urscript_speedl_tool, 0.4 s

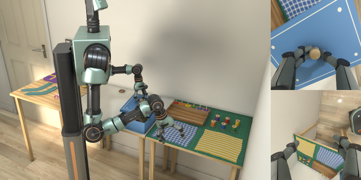R 192 790 1041, 42 91 4, -88 40 26, 92, tips 0 -55 146, 12 54 147, -12 54 147. L 40 867 1586, 11 98 -14, -78 0 -63, 18, tips 0 17 145, 12 -18 146, -12 -19 146. Base. Camera 1819, 0 44 90, 100 0 0

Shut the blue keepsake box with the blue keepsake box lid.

speedl(in_tool([0.000, 0.000, 0.000, 0.00, 0.00, 0.00]), a=5) # right
rq_move(69) # right
set_thumb([0.000, 0.000, 0.000]) # right
set_index([0.000, 0.000, 0.000]) # right
set_middle([0.000, 0.000, 0.000]) # right
speedl(in_tool([0.038, 0.043, 0.029, -0.04, 0.00, 0.22]), a=5) # left
rq_move(248) # left
set_thumb([0.000, 0.000, 0.000]) # left
set_index([0.000, 0.000, 0.000]) # left
set_middle([0.000, 0.000, 0.000]) # left
set_base([0.000, 0.000, 0.000])
